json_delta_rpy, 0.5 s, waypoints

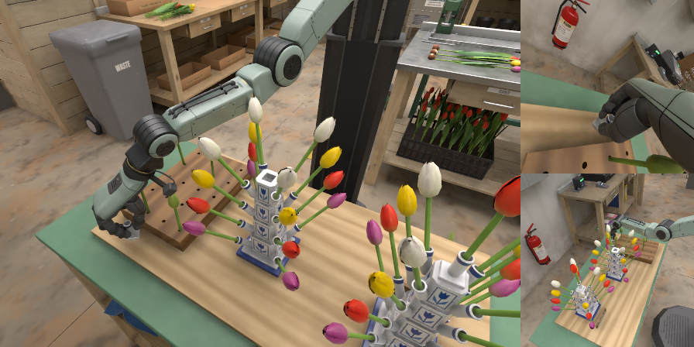R 763 -368 881, -10 -10 -99, 79 -61 -1, 8, tips 20 42 149, 31 68 150, 8 70 149, -13 50 71. Camera 1029 113 1431, -68 -32 -66, -41 91 -2

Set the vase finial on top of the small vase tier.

{"arm": {"position": {"x": 0.3, "y": 0.7, "z": 50.1}, "grip": 0.00, "thumb": {"thumb_x": 1.0, "thumb_y": 6.0, "thumb_z": -2.0}, "index": {"index_x": -0.7, "index_y": -2.5, "index_z": -0.9}, "middle": {"middle_x": 0.0, "middle_y": -2.5, "middle_z": -0.9}, "ring": {"ring_x": 0.0, "ring_y": 0.5, "ring_z": -0.5}}}
